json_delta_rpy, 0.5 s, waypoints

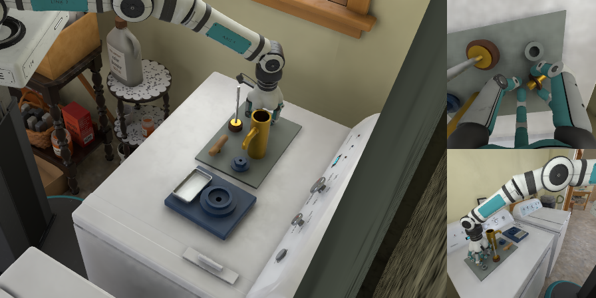R 760 166 31, 0 0 -100, 100 9 0, 27, tips 0 -13 147, 37 -12 146, 23 32 146, -7 10 147, -39 -12 146. Base. Camera 791 -1041 1190, -8 68 -73, 98 17 5

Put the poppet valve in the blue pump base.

{"arm": {"position": {"x": 1.2, "y": 6.9, "z": 13.5}, "rotation": {"roll": -0.1, "pitch": 0.1, "yaw": 4.7}, "thumb": {"thumb_x": 0.0, "thumb_y": 0.6, "thumb_z": -0.6}, "index": {"index_x": -0.2, "index_y": 0.1, "index_z": 0.0}, "middle": {"middle_x": 0.0, "middle_y": -0.2, "middle_z": 0.0}, "ring": {"ring_x": 0.2, "ring_y": -0.3, "ring_z": -0.2}, "little": {"little_x": -0.5, "little_y": -0.1, "little_z": -0.3}}}
